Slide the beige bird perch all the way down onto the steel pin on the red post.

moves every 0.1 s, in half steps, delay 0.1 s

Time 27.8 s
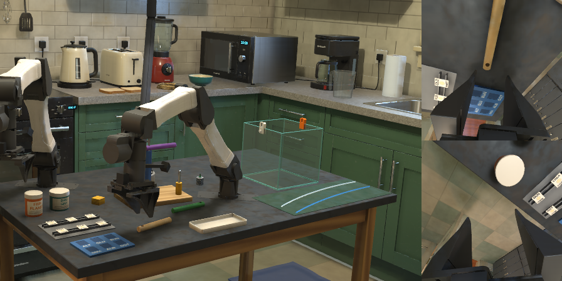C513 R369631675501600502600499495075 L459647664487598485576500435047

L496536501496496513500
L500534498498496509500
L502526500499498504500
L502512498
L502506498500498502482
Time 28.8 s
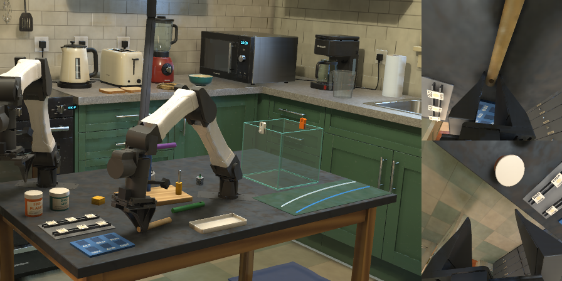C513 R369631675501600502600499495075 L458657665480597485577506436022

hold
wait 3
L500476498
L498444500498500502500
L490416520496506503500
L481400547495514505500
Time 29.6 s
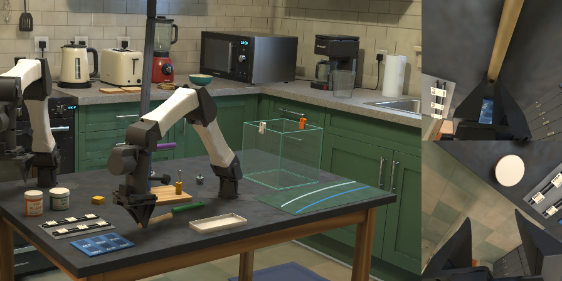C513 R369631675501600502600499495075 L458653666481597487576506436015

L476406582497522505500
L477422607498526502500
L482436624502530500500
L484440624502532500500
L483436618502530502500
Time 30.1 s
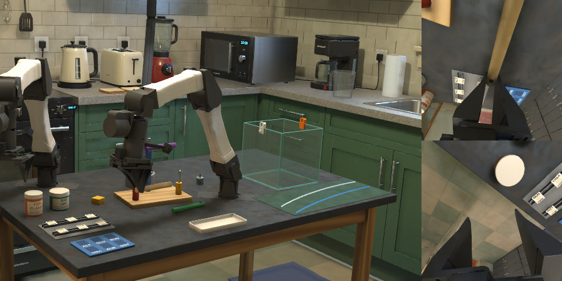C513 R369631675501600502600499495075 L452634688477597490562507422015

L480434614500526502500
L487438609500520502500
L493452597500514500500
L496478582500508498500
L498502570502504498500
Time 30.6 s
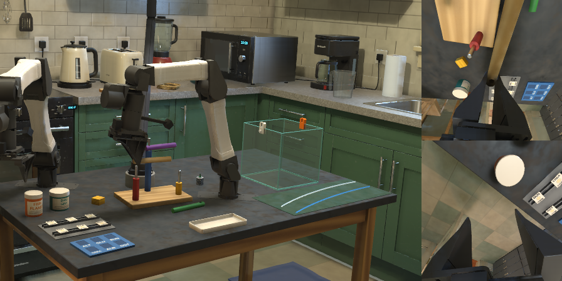C513 R369631675501600502600499495075 L447621714474596495547508412015

L500512553
L497508535500500500500
L497502517
hold
hold
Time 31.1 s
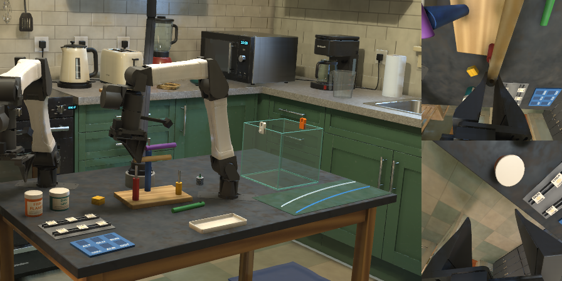C513 R369631675501600502600499495075 L446623723476597497547508412015

hold
L496506501500494502500
L490516500502488500500
L492518502
L496516499
L498514500500498500500
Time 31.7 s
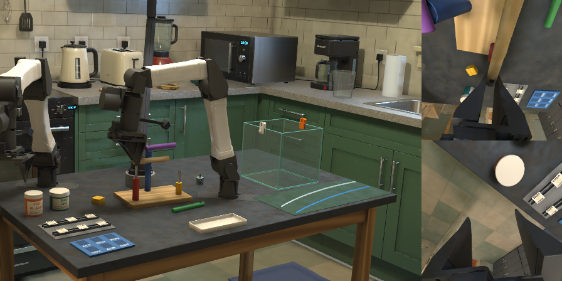C513 R369631675501600502600499495075 L445625723476597496551509414015

L500508500498498502500
hold
L500500500498500502500
hold
hold
L500510500
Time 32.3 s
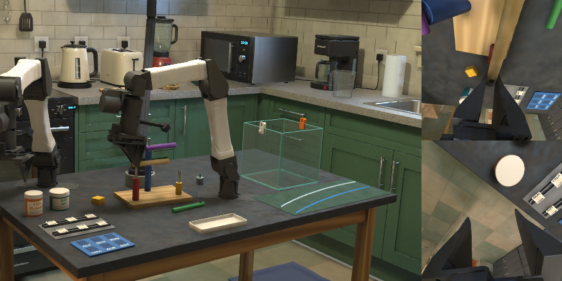C513 R369631675501600502600499495075 L445626723476597496551510415015

L500520498
L500526498
L500526498
L499532496500500500500
L498536498500502498500
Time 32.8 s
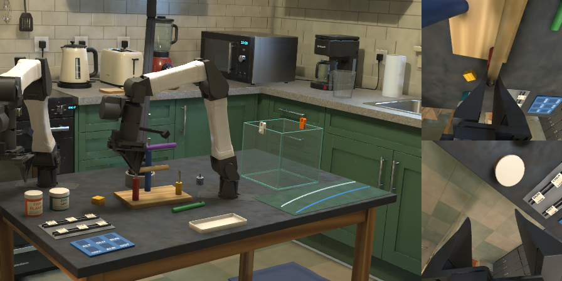C513 R369631675501600502600499495075 L445632723475597496551510415015

L498534498
L499532496500500498500
hold
hold
L500512498500500498510
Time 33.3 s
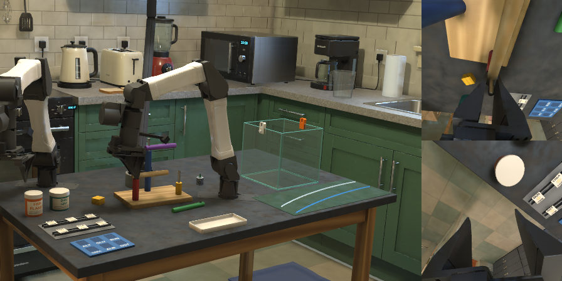C513 R369631675501600502600499495075 L445636723476597496551510415015

L500506498500500500520
L499504496
L500500498498500500509
L500478498
L504454497498500502516
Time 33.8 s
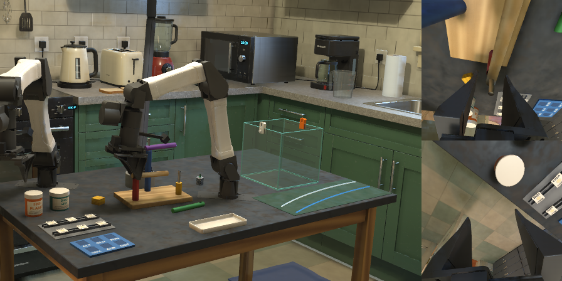C513 R369631675501600502600499495075 L445635723476597496551509414044

L511426502
L520412506498500502512
L533416510
L541432512496500503503
L543450512
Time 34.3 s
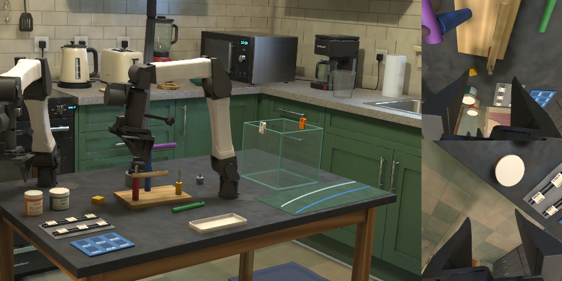C513 R369631675501600502600499495075 L449620725476597496551509415075

L533462510
L519476504
hold
hold
hold
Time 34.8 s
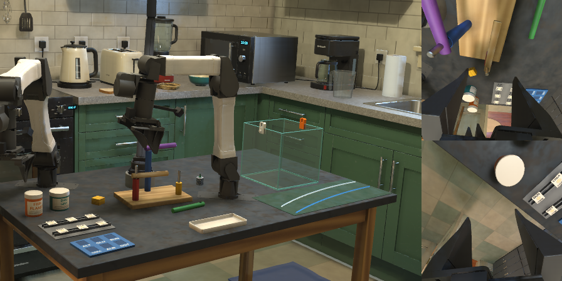C513 R369631675501600502600499495075 L455615727476597496551509415075

hold
hold
hold
hold
hold
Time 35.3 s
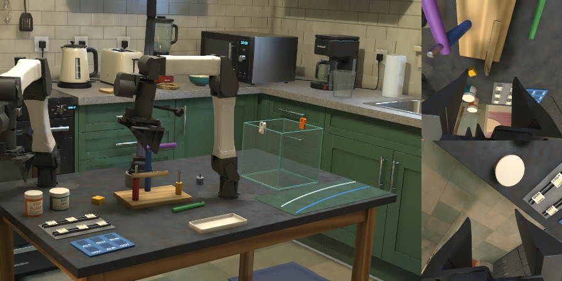C513 R369631675501600502600499495075 L455615727476597496551509415075

hold
hold
hold
hold
hold
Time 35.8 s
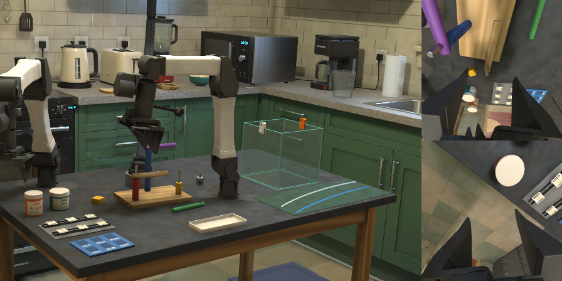C513 R369631675501600502600499495075 L455615727476597496551509415075

done
